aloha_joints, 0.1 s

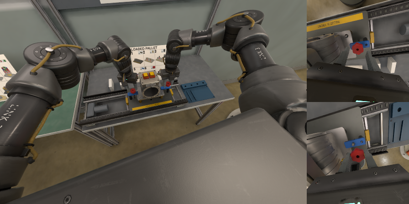R joints 96 35 -112 94 -71 4 -24, 543 -284 205, 0 0 -100, -11 -99 0, 39. L joints 92 -12 -112 52 -69 18 126, 591 -38 208, -1 -7 -100, 50 86 -6, 50. Torso joints 837. Base. Camera 116 -24 739, 51 -18 -84, -34 -94 0
[1.614, -0.207, -1.962, 0.904, -1.212, 0.312, 2.206, 0.45, 1.676, 0.605, -1.959, 1.649, -1.240, 0.062, -0.424, 0.35, 0.837, 0.000, 0.000, 0.000]

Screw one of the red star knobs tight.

[1.600, -0.209, -1.968, 0.895, -1.204, 0.306, 2.202, 0.45, 1.668, 0.589, -1.962, 1.617, -1.234, 0.066, -0.438, 0.00, 0.837, 0.000, 0.000, 0.000]
